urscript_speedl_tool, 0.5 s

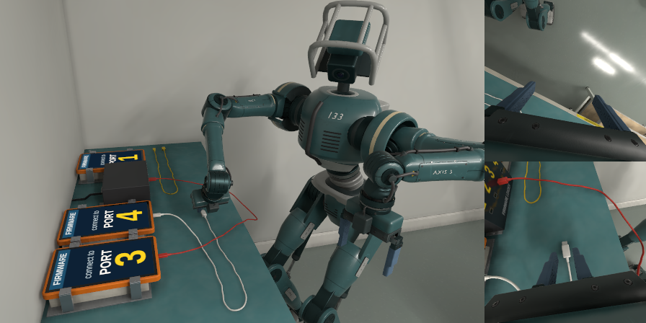R -98 626 1018, -23 77 60, 93 -1 37, 29. L 291 503 646, 0 100 0, 58 0 -81, 110. Base. Camera 666, 2 41 91, 100 -4 0

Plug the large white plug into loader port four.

speedl(in_tool([-0.016, 0.000, 0.057, -0.01, 0.00, 0.01]), a=5) # right
rq_move(188) # right
speedl(in_tool([0.000, 0.000, 0.000, 0.00, 0.00, 0.00]), a=5) # left
rq_move(0) # left
set_base([0.000, 0.000, 0.000])
